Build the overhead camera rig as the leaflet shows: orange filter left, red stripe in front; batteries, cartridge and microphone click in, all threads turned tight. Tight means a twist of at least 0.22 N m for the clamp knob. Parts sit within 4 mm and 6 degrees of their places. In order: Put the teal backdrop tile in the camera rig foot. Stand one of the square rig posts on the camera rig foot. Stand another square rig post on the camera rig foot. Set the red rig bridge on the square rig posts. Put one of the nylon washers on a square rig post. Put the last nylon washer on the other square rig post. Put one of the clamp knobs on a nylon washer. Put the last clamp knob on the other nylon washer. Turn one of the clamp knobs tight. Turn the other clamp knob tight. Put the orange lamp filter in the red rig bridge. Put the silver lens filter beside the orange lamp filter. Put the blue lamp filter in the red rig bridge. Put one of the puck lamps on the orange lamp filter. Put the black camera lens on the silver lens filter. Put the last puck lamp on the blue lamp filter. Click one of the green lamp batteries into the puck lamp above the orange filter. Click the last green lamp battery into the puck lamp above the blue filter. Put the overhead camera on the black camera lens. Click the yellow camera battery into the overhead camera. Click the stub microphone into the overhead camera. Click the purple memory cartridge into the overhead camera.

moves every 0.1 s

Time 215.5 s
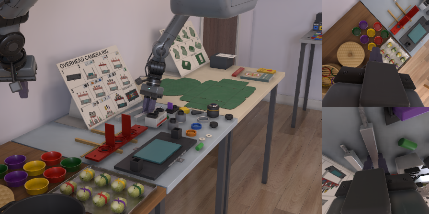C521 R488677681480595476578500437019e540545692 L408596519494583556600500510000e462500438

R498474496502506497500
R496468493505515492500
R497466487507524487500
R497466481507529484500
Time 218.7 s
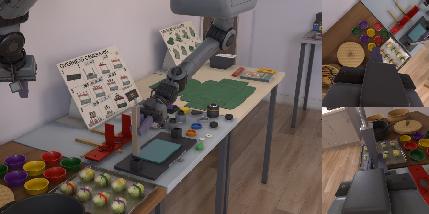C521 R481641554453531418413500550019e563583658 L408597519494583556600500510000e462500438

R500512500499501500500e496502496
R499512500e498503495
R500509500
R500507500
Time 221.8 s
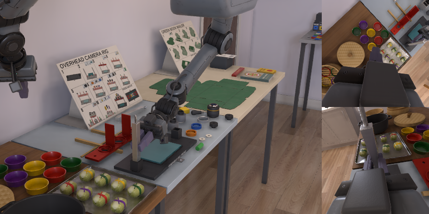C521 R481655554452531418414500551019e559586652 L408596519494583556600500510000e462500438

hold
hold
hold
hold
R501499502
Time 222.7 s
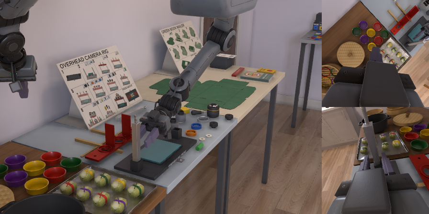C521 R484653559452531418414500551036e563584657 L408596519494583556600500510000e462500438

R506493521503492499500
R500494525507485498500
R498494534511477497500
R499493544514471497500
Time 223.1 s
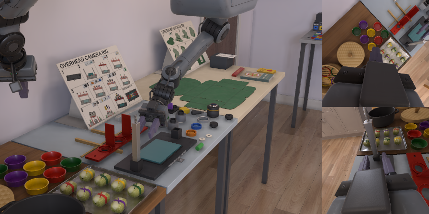C521 R487650572471540413405499531044e556576669 L408596518494583556600500510000e462500438

R499493551516469497500
R499494554517468499500
R499496555517467501500
R498497557517467503500
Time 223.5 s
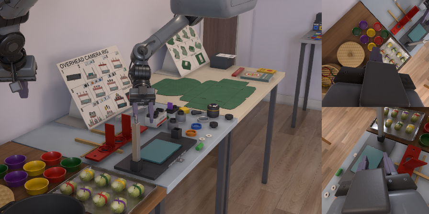C521 R487648592507559420401498490044e533560678 L408597519494583556600500510000e462500438

R497499559517468505500e451460499
R496501561517468508500
R495502562516468510500
R494504561515469512500
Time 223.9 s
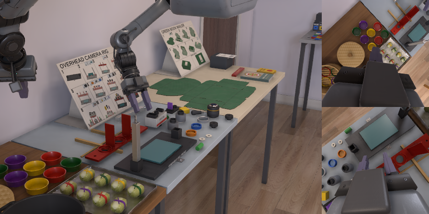C521 R486648621534581452420498440044e515544678 L408596519494583556600500510000e462500438

R493506560513469514500
R493508560511469516500
R491510557509470518500
R491511554508470519500
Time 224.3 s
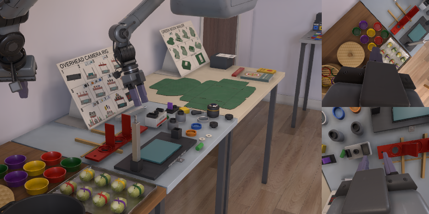C521 R483651647528594482456496410044e513535681 L408596519494583556600500510000e462500438

R490512550506470520500
R489513546503471521500e528496522
R489514542500472522500e539505524
R489514538498472522500e541507521
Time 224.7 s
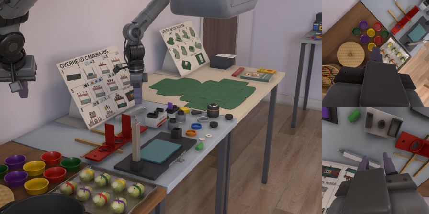C521 R479657668502600495502495400044e525533690 L408596519494583556600500510000e462500438

R488514531496473522500e540510516
R486514525494473523500
R488514519492473523500
R488512514490474523500
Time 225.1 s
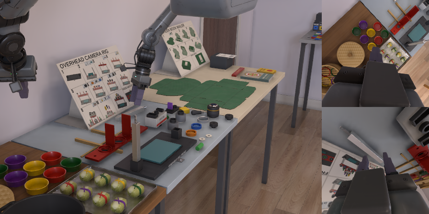C521 R474663680473595482544495410044e539537695 L408597519494583556600500510000e463500438

R487510507487475522500
R489508501486476520500
R491505498488481516500
R494503497492487511500
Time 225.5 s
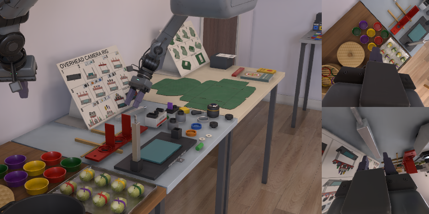C521 R469667682458578454573498432044e538548689 L408596519494583556600500510000e463500438

R497501498496493506500
R499500499
hold
hold
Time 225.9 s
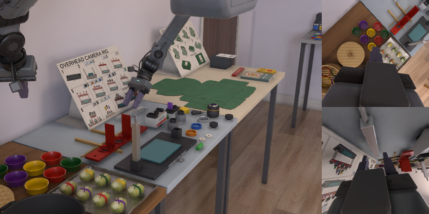C521 R469667682457574448577500436044e537551687 L408596519494583556600500510000e463500438

R501509499
R501518500
R501521498
R500517499
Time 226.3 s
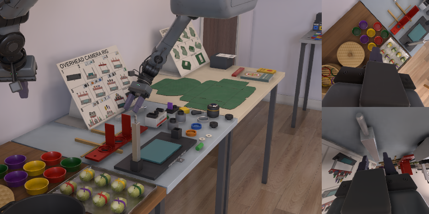C521 R469673681457574448577500436044e535558681 L408596519494583556600500510000e463500438

R500510501
R500503501500500500500
hold
R500500500500500500465
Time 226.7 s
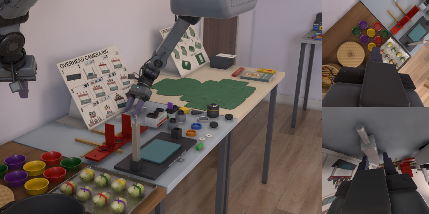C521 R469676681457574448577500436044e534561678 L408596519494583556600500510000e463500438

hold
hold
hold
hold
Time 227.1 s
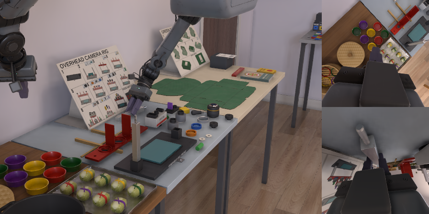C521 R469676681457574448577500436020e534561678 L408596519494583556600500510000e463500438

hold
hold
hold
R500488500500501499500
R501477499501502497500
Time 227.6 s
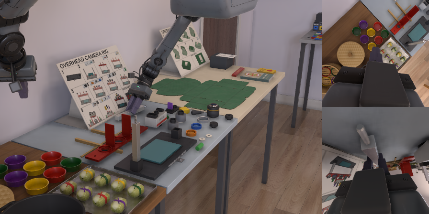C521 R469673681458575449576499435019e535558681 L408596518494583556600500510000e463500438

R504470498503507491500
R508468493504511485500e514455531
R513465488505513481500
R518463481506517477500
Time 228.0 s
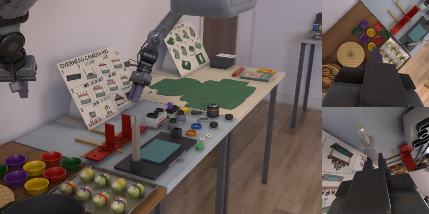C521 R474658677469587462562487422019e541539694 L408596519494583556600500510000e462500438

R523462474507520474500
R527464468507521473500
R529468465507521472500
R531472462507521472500
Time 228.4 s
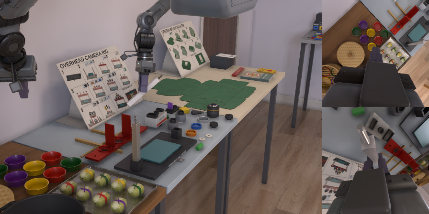C521 R486643663498597477526478406019e541527698 L408597519495583556600500510000e462500438

R532476458507521472500
R535481455507520471500e462501484
R536485452505520470500e458504479
R537490450504521469500e460511475
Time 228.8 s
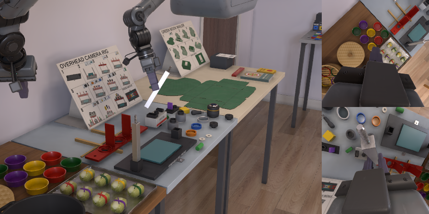C521 R501635643533592480487484402019e526526693 L408596519494583556600500510000e462500438

R537496449503520470500
R536505448501520471500e475529473
R532511452500519473500e482533473
R524513463499515479500e491531478
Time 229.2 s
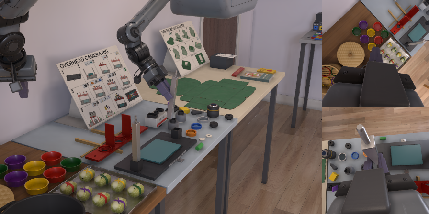C521 R515638622561572468456497410019e515537682 L408596519494583556600500510000e462500438

R515511476498510487500e498521487
R507506490499505495500
R501501498
R499499500
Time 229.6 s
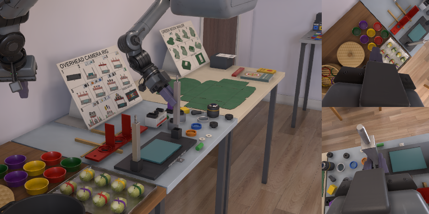C521 R518640618564567463450500414019e515543678 L408596519494583556600500510000e463500438

hold
R500502499
R500508499500500499500
R500512499
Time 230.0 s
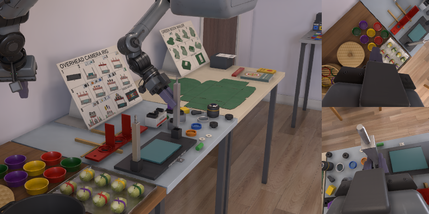C521 R518643617565567463450500414019e514544677 L408596519494583556600500510000e463500438

R500511499
R500508500
R500506501
R500505500500501500500
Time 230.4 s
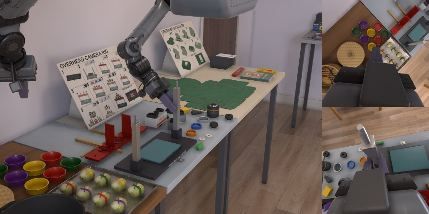C521 R518646617564567462450500414019e514546675 L408596519494583556600500510000e463500438

R500505500
R500504500
hold
hold
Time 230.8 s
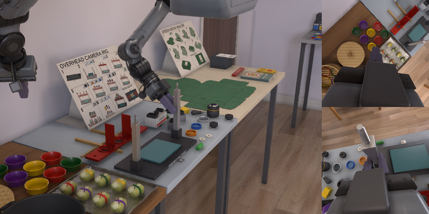C521 R518648617564567462449500414019e514547675 L408596519494583556600500510000e463500438

R499504500
R499509500
R500510499
R500510499
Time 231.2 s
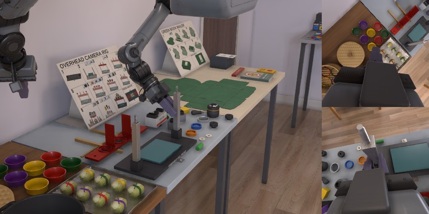C521 R518651617564567462449500414019e513549673 L408597519494583556600500510000e463500438

R499510500
R499509500
R500506500
hold
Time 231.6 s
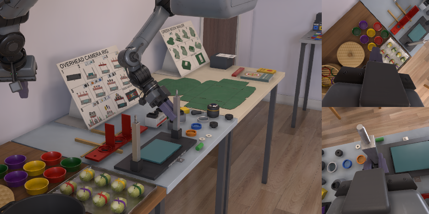C521 R518655617564567462449500414019e513551671 L408596519494583556600500510000e463500438

hold
R500500499500500500517
hold
hold
hold
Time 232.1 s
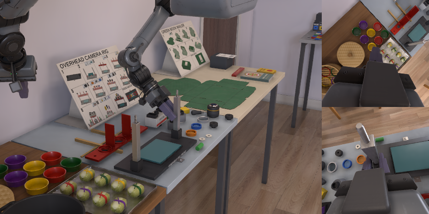C521 R518655617564567462449500414023e513551671 L408597519494583556600500510000e463500438

hold
R500500501
R499499502
R493493504
